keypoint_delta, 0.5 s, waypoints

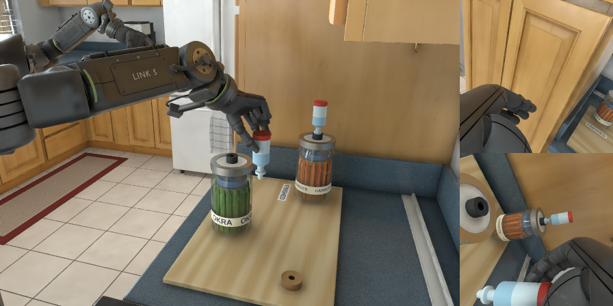R 56 248 660, 50 84 -19, 44 -6 90, 26, tips 13 18 104, 20 56 105, 5 58 105, -8 35 48, -18 35 43. L -263 149 1176, 42 60 -68, -79 -13 -60, 81, tips 13 10 103, 18 -89 104, 3 -89 105, -11 -90 102, -24 -88 86. Base. Camera 509, 0 38 93, 100 0 0

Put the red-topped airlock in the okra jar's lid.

R446476590511499519495500494t501512497i499494499m500494498r499501499l500499501 L500500500500500501500500501 B500500500
